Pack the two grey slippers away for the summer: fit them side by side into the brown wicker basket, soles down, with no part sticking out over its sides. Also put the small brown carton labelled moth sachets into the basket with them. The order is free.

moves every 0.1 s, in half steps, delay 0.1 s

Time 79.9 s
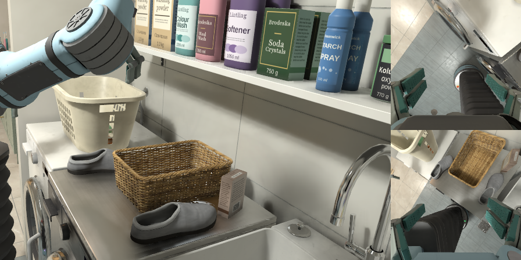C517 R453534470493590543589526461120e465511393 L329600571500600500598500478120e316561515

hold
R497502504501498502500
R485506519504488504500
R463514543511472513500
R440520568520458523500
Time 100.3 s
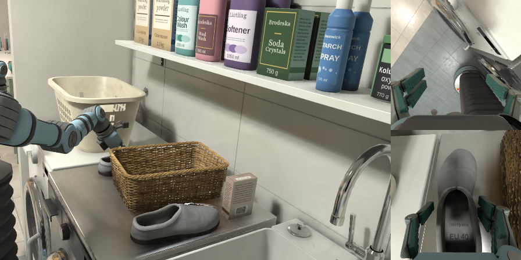C517 R446635570543582539558508419091e413587489 L329616571500600500598500478120e316576515

R500506500
hold
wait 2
R500500500500498500460
R500500500500498500460
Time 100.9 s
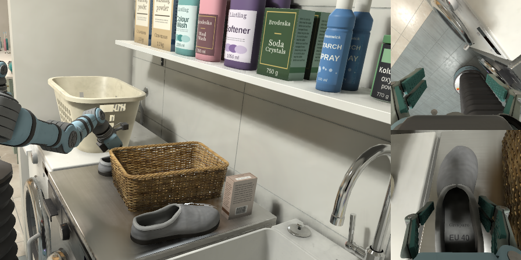C517 R446636571543582539558508419091e413587489 L329615571500600500598500478120e316576515

R499500498500500500460
R500502500500500500466
R500502500
hold
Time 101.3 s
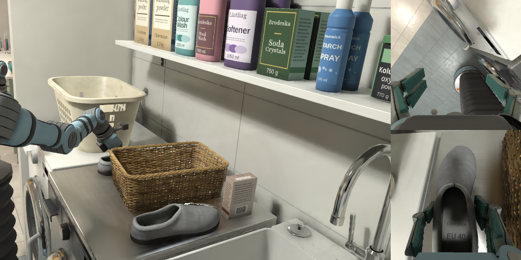C517 R446636570542582539559508420074e413587489 L329615571500600500598500478120e316576515

R502502499500500500490
R503500501501502502490
R503498501501500502490
R502496499502500499490
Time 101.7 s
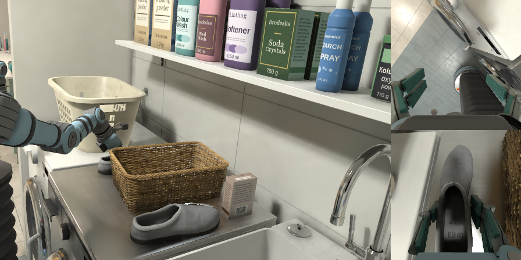C517 R446636570542582539558508419062e413587489 L329616571500600500598500478120e316576515

R500492500502500499490
R498484501500500500490
R500464500500500500490
R500438500500500500490
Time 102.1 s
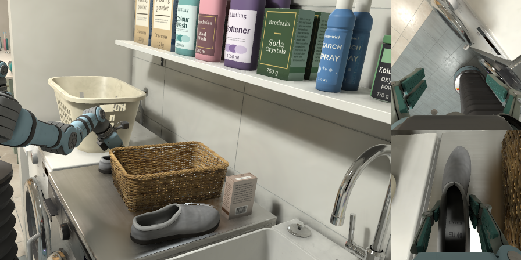C517 R446633571542582539558509419052e413587488 L329616571500600500598500478120e316576515

R501418502500500500490
R501404502499500498490
R504400498500502500490
R510400493502502499490
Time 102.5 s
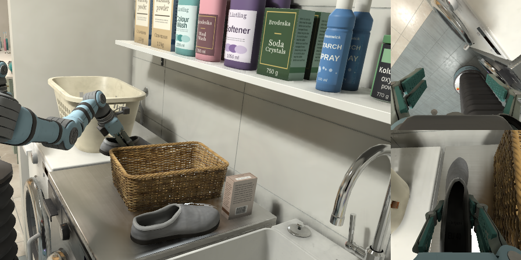C517 R447618571542582539559508419044e413584490 L329616571500600500598500478120e316576515

R519410488502502499490
R526426485501504502490
R525446483501504502490
R518470487500502500490
